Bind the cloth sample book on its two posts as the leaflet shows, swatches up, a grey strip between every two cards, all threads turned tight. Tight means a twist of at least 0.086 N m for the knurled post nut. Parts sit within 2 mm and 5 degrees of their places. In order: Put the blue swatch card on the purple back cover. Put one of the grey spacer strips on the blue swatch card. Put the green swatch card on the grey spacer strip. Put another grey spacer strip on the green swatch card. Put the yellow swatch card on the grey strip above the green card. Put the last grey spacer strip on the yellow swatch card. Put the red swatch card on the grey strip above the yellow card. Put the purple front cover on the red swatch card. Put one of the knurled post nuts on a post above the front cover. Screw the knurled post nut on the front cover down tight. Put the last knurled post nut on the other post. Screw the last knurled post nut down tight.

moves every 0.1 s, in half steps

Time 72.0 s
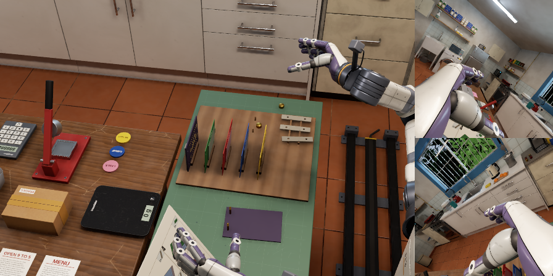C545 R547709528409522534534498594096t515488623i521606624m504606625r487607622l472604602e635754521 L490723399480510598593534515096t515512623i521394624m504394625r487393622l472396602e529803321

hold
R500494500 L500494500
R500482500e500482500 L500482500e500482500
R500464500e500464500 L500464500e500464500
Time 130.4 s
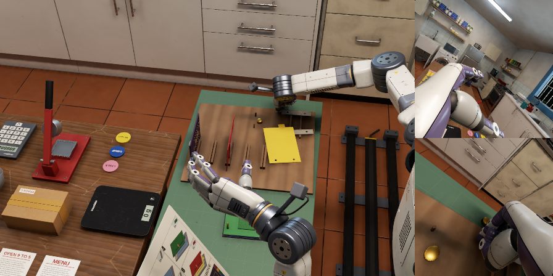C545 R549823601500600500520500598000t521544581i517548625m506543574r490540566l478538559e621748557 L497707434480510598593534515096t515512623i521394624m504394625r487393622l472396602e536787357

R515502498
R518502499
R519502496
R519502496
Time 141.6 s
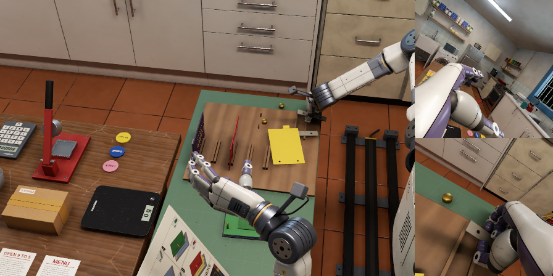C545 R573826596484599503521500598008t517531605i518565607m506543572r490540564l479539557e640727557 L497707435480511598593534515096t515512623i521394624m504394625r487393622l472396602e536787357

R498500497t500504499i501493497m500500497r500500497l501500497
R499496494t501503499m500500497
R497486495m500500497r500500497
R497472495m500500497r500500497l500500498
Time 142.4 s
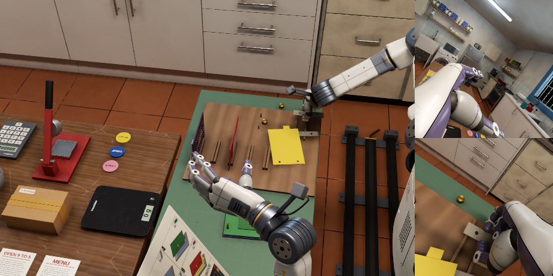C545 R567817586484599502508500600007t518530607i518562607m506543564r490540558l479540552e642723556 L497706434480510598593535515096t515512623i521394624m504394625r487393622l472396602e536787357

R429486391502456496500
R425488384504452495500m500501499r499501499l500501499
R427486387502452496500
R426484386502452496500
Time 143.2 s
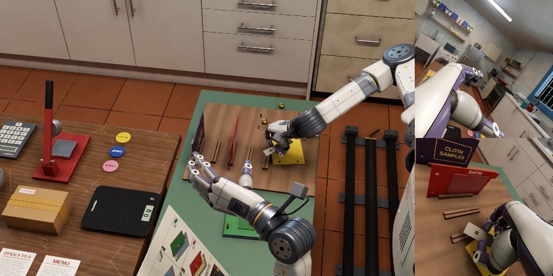C545 R537811538491600498443497582008t518531607i518562608m506545563r490543556l478542551e629742558 L497707434480511598593534515096t515512623i521394624m504394625r487393622l472396602e536787357

R425490384502452496500e424564490
R426496386504452495500e417566482
R425500384504452495500
R425504384502452496500
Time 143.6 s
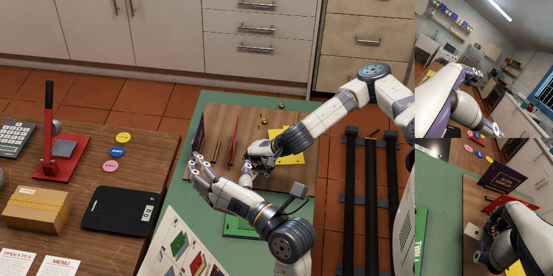C545 R521810514495600498418497558008t518531607i518562608m506545563r490543556l478542551e612756555 L497707434480511597593534515096t515512623i521394624m504394625r487393622l472396602e536786357

R427512383502452496500
R425518384502452496500
R428524389502456496500e410538452
R435526399501460497500e420528453
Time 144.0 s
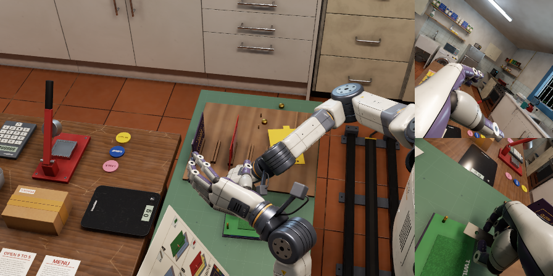C545 R507814491499600499404499528008t518531607i518562608m506545563r490543556l478542551e592766545 L497707434480511597593534515096t515512623i521394624m504394625r487393622l472396602e536787357

R449524419502466499500e437520458
R467520445502476499500
R482512471500488500500
R494506490
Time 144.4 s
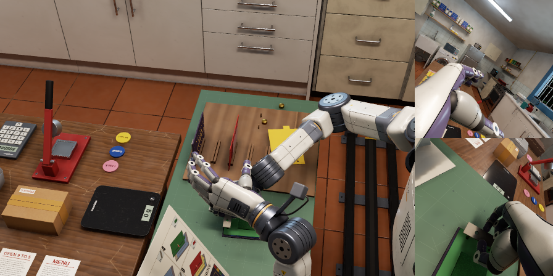C545 R500817481500600500401500513008t518531607i518562608m506545563r490543556l478542551e583769539 L497707434480510598593534515096t515512623i521394624m504394625r487393622l472396602e536787357

hold
hold
R500500500497500499500
R500502500495498499500
R499504503487498498500i500495499
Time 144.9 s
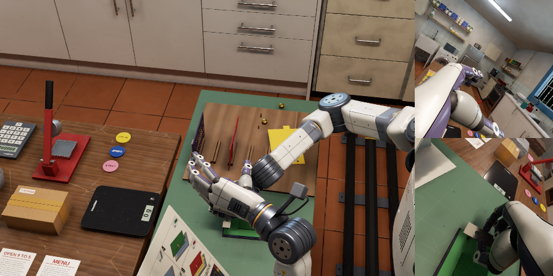C545 R500817480500600498401501513008t518531607i518562608m506545563r490543556l478542551e583769539 L497707434480510598593534515096t515512623i521394624m504394625r487393622l472396602e536787357

R500504504484500496500
R500506504481500495500t500507495
R501504502481498495500
R501504502484498496500
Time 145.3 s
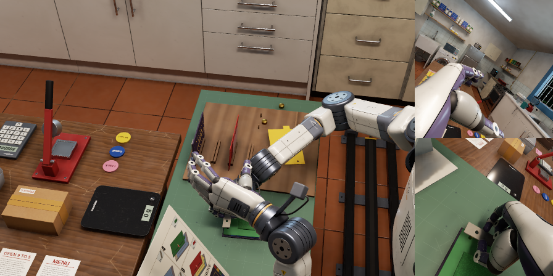C545 R500818480504599486401505512007t517531606i517563609m506545563r490543556l478542551e586769540 L497707434480511598593534515096t515512623i521394624m504394625r487393622l472396602e536787357

R499502503489500497500
hold
R500500500
Rt501505497i502493496
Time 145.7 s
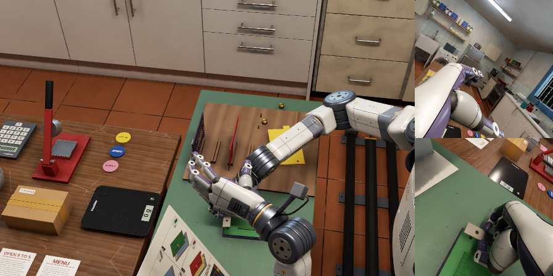C545 R500819481505598481401507511007t517532605i517564609m506545563r490543556l478542551e587769541 L497707434480511598593534515096t515512623i521394624m504394625r487393622l472396602e536787357

hold
hold
hold
R502500499499500503500
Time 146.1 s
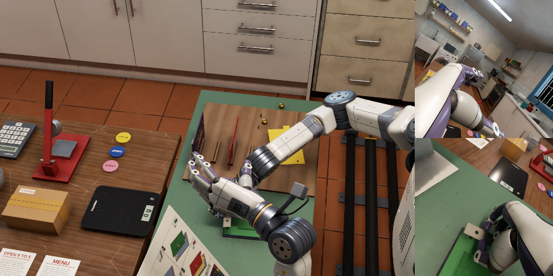C545 R500819481505598481401507511007t517532605i518564609m506545563r490543556l478542551e587769541 L497707434480511598593534515096t515512623i521394624m504394625r487393622l472396602e536787357

R502502499499502505500
R503502498499504510500
R504502500497506511500
R504506500498504508500
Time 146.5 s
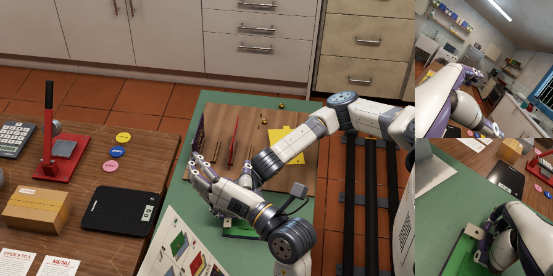C545 R501819480499598480401501514007t517532605i518564609m506545563r490543556l478542551e589770542 L497707434481510598593534515096t515512623i521394624m504394625r487393622l472396602e536787357

R502508499499502505500
R500510500
R500512500
R500512500
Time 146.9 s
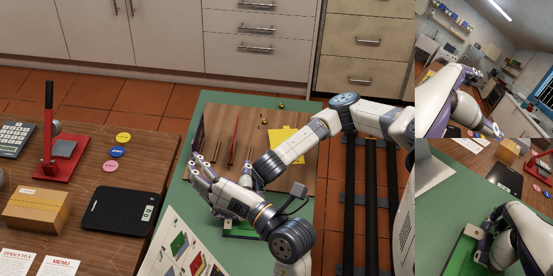C545 R501821480496598479401499515007t517532605i518564609m506545563r490543556l478542551e591772542 L497707434480511598593534515096t515512623i521394624m504394625r487393622l472396602e536787357

R500514500
R500518500
R500516500
R500512500
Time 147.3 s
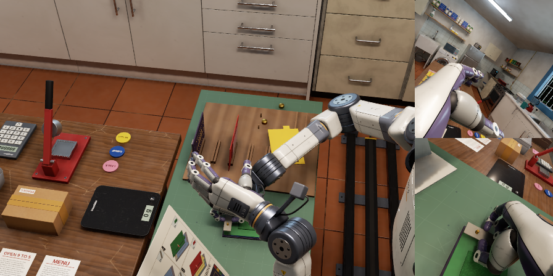C545 R501824480496598479401499515007t518532605i518564608m506545563r490543556l478542551e591773541 L497707434480511598593534515096t515512623i521394624m504394625r487393622l472396602e536787357

R500510500
R500510500
R500510500
hold
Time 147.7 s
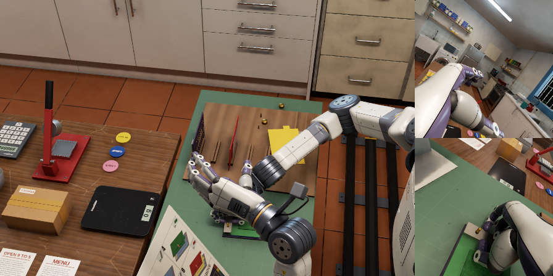C545 R501826480496598479401499515007t518532605i518564608m506545563r490543556l478542551e591774541 L497707434480511598593534515096t515512623i521394624m504394625r487393622l472396602e536787357

R500502500
hold
hold
Rt500503498i500495498
Rt500501500i500499500
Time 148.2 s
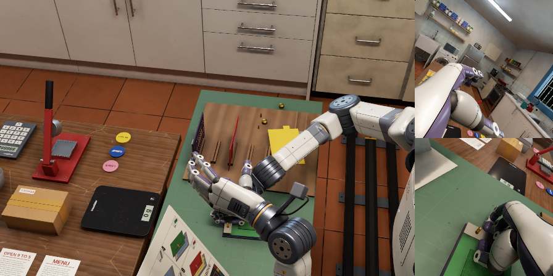C545 R501826480496598479401499515007t518532605i518564608m506545563r490543556l478542551e591774541 L497707434480510598593534515096t515512623i521394624m504394625r487393622l472396602e536787357

Rt500498500i500502500
Rt500496500i500504500
Rt500494500i500506500m500500501r500500501l500500501
Ri499504500m500499505r500498504l501498503
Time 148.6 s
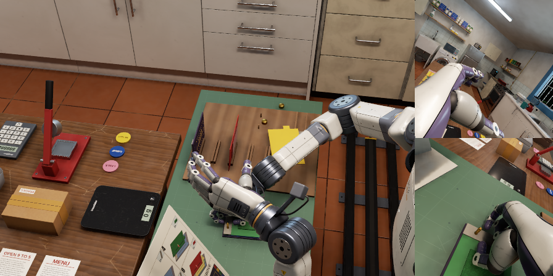C545 R501826480496598479401499515014t517527606i518568608m506545563r490543556l478542552e591774541 L497707434480511598593534515096t515512623i521394624m504394625r487393622l472396602e536787357

Rm500498507r500499503l501497504
Ri499500499m500499508r500498506l500499504
Rt500499501m500500506r500500504l500499502
Rm500501504r500500504l500500502
